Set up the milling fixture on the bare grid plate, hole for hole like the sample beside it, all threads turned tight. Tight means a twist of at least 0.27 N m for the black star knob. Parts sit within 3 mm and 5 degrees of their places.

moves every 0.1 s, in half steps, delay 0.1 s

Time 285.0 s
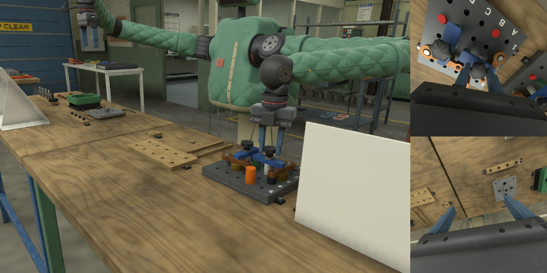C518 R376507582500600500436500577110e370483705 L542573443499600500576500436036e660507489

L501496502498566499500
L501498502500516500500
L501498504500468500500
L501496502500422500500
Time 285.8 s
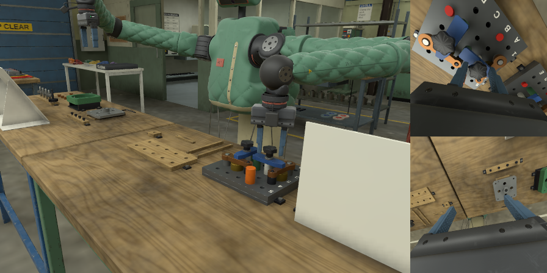C518 R376507582500600500436500577110e370483705 L542573443500600500599500490047e660507489

L501496504500384500500
L501496504500382500500
L501496502500382500500
L499496502500384500500
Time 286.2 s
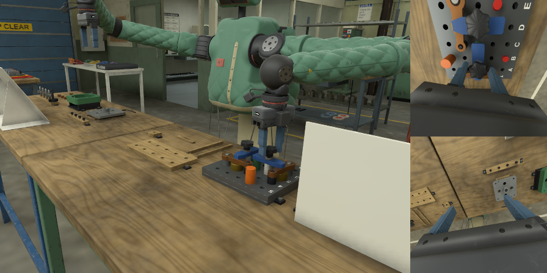C518 R376507582500600500436500577110e370483705 L542573443500600500575500566047e660507489

L499496502500382500500
L501496502501382498500
L501496502501384498500
L501496504500384500500
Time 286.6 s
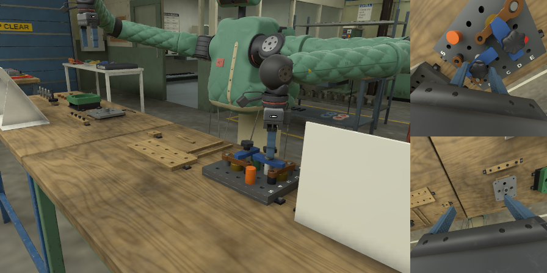C518 R376507582500600500436500577110e370483705 L542573443501600500501500600047e660508489

L501496504500384500500
L501496502500382500500
L501498502500384500500
L501496502500382500500
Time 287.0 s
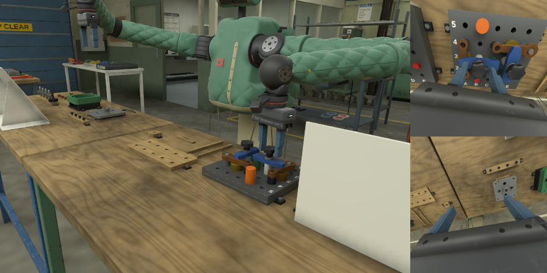C518 R376507582500600500436500577110e370483705 L542573443500600501427500569047e660508489

L501496502500384500500
L501496502500384500500
L501496502500382500500
L501496504498382499500
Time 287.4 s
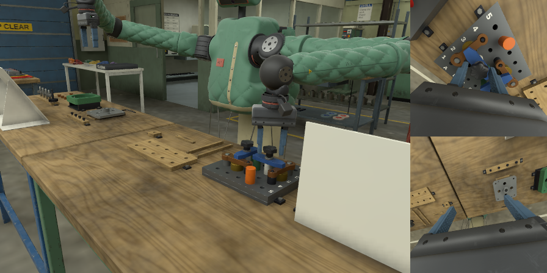C518 R376507582500600500436500577110e370483705 L542573443500600501400500494047e660507489

L501496504498382499500
L501496504500384500500
L501496502500384500500
L499496502500382500500
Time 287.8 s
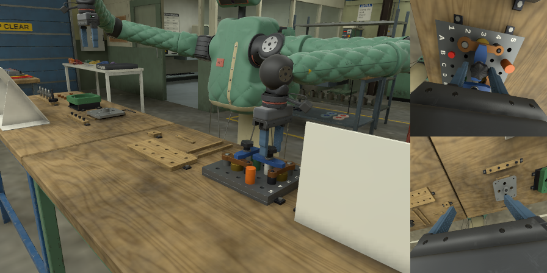C518 R376507582500600500436500577110e370483705 L542573443500600500438500422047e660507489

L499496502500388500500
L501496502500408500500
L501498502498430499500
L501496504498462499500
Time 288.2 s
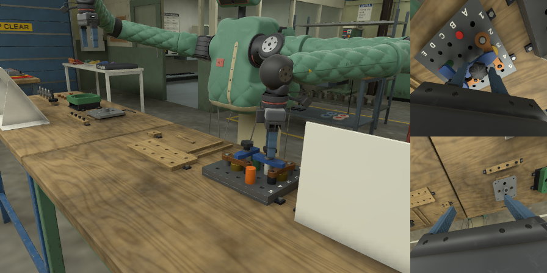C518 R376507582500600500436500577110e370483705 L542573443500600500499500400047e660507489

L501496504499486502500
hold
L501496502500500500500
hold
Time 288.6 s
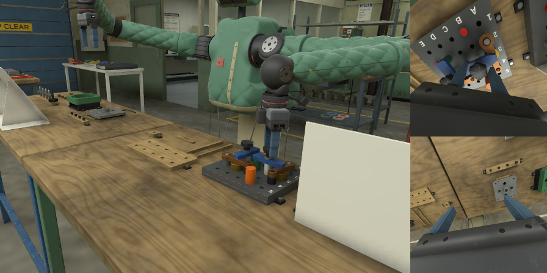C518 R376507582500600500436500577110e370483705 L542573443500600500506500400047e660507489

hold
L501498502500524500460
L501498502500550500460
L501496502500582500460
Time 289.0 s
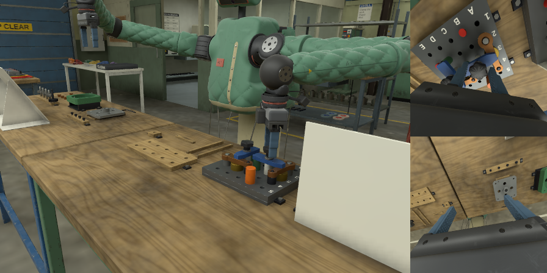C518 R376507582500600500436500577110e370483705 L542573443500600501490500401036e660507489

L501496502500602500490
L501496504500616500490
L501496504499618502490
L501496504500618500500
